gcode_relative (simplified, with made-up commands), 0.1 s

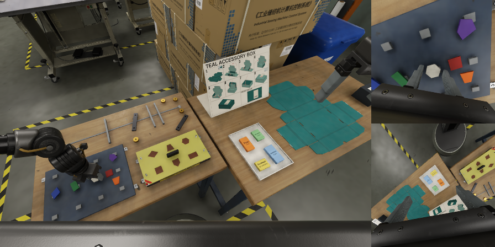R 383 -362 485, 0 0 -100, 0 100 0, 110. L 349 400 21, 0 0 -100, -10 -100 0, 47. Base. Head 0 54. Camera 123 0 743, 58 0 -81, 0 -100 0

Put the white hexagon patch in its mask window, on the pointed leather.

T2 G91 G1 X0.2 Y0.2 Z-0.5 A0.0 B0.0 C0.3 S27.7
